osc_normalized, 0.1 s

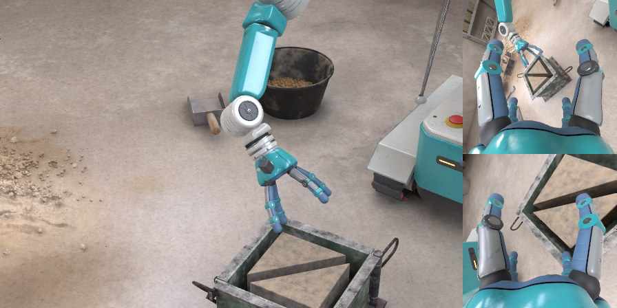R 600 -169 220, 8 73 -68, -8 -67 -74, 126, tips 0 -73 123, 72 0 123, 0 73 123, -73 0 123. L 473 112 412, 6 -88 -47, -100 -1 -9, 126, tips 0 73 123, 73 0 123, 0 -73 123, -73 0 123. Camera 1572 462 1168, -63 -52 -58, -62 79 -3

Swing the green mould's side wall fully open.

[-0.001, 0.005, -0.047, 0.000, 0.000, 0.000, -1.00, 0.000, 0.000, 0.000, 0.000, 0.000, 0.000, 0.000, 0.000, 0.000, 0.000, 0.000, 0.000, 0.000, 0.000, 0.000, 0.000, 0.000, 0.000, -1.00, 0.000, 0.000, 0.000, 0.000, 0.000, 0.000, 0.000, 0.000, 0.000, 0.000, 0.000, 0.000]
